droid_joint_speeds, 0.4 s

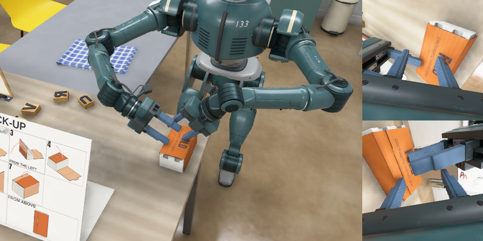R joints 78 36 -77 80 -47 57 -156, 534 -21 906, -3 89 -46, -4 46 89, 68. L joints 91 32 -87 94 -75 57 -119, 500 -9 896, 9 -63 -77, -3 78 -63, 52. Torso joints 259. Base. Camera 1084 205 1562, -66 -24 -71, -37 93 4

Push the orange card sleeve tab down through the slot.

[0.27, 0.21, -0.09, 0.27, -0.13, 0.02, 0.30, 0.37, 0.10, 0.15, 0.07, 0.12, 0.06, 0.09, 0.04, 0.53, 0.010, 0.000, 0.000, 0.000]
